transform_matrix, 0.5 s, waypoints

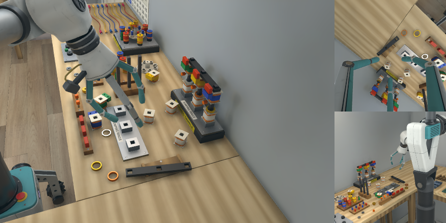R 462 -364 191, 40 -11 -91, -3 99 -14, 78, tips 0 -44 200, 40 23 200, -40 23 200. Base. Camera 285 -829 630, 39 65 -65, 89 -45 8
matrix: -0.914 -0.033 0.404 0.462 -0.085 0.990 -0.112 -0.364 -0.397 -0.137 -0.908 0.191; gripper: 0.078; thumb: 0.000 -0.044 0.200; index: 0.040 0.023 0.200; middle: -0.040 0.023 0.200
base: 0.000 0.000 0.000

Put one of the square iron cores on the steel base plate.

matrix: -0.715 -0.041 0.698 0.471 -0.060 0.998 -0.002 -0.212 -0.696 -0.043 -0.716 0.148; gripper: 0.034; thumb: 0.000 -0.023 0.200; index: 0.021 0.012 0.200; middle: -0.019 0.011 0.200
